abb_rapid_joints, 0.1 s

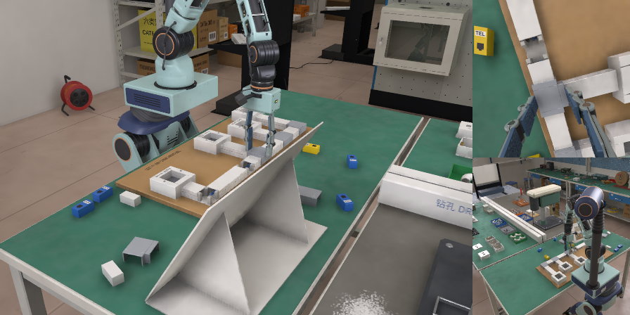R joints -6 28 -23 121 19 35 60, 423 -100 61, 0 0 -100, -100 1 0, 56. Torso joints 333. Base. Camera 976 -1149 613, -46 77 -45, 85 52 2
MoveAbsJ [-5.6,27.9,-23.2,121.2,18.7,34.5,59.7], vmax, fine, tool0;
g_MoveTo 55.6;
Set_torso [333.3];
Set_base [0.0,0.0,0.0];

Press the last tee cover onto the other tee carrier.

MoveAbsJ [-5.5,28.0,-23.0,121.4,18.9,34.1,59.5], vmax, fine, tool0;
g_MoveTo 45.3;
Set_base [-0.1,-0.2,0.0];
